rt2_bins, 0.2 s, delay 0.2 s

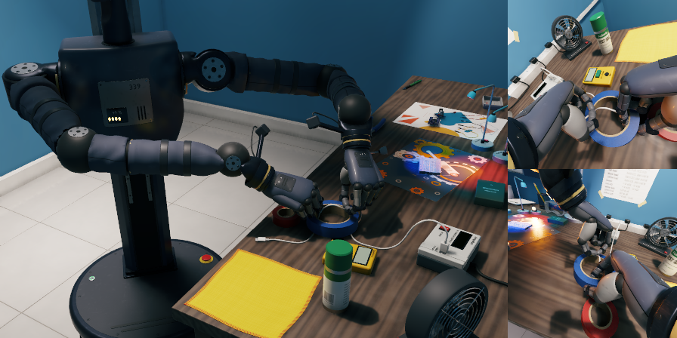R 471 373 25, -20 47 -86, 70 68 22, 5, tips 16 32 124, 16 58 126, 6 45 64, -10 42 57, -22 41 52. L 518 434 36, 1 -20 -98, -100 -4 0, 0, tips 17 -40 107, 19 -52 108, 7 -44 64, -10 -42 57, -22 -41 52. Camera 1397 19 652, -86 21 -47, 24 97 -2

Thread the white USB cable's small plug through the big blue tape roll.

0 128 128 128 128 128 128 198 128 127 128 128 130 128 128 128 128 128 127 129 128 128 128 128 128 128 128 128 128 242 128 128 128 128 128 128 127 128 129 128 128 128 128 128 128
